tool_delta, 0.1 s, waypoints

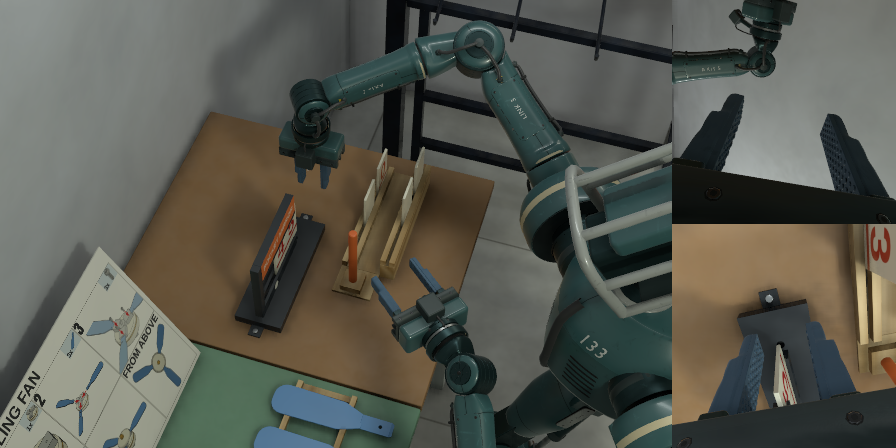R -63 1618 1332, 0 100 0, 95 0 -32, 34. L 78 1466 1005, -50 0 87, -87 1 -50, 60. Base. Camera 2571, -1 80 60, 100 1 0

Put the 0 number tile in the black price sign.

R538526500500500501500 L500499500499500499500 B500500500
